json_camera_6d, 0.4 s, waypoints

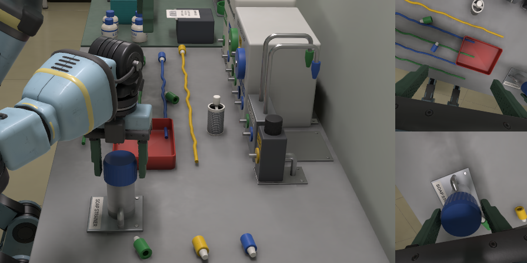R -137 67 1171, -2 88 48, 100 4 -4, 68. L -109 -238 1367, -3 88 48, 17 47 -86, 110. Camera 721, 3 -88 -48
{"right": {"position": [-0.137, 0.067, 1.171], "rotation": [0.053, -0.477, 0.877, 0.998, 0.043, -0.037], "gripper": 0.068}, "left": {"position": [-0.109, -0.238, 1.367], "rotation": [0.984, -0.057, 0.167, 0.174, 0.475, -0.863], "gripper": 0.110}}

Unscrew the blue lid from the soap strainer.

{"right": {"position": [-0.137, 0.067, 1.170], "rotation": [0.797, -0.276, 0.538, 0.604, 0.393, -0.693], "gripper": 0.068}, "left": {"position": [-0.110, -0.238, 1.367], "rotation": [0.984, -0.057, 0.167, 0.174, 0.475, -0.862], "gripper": 0.110}}
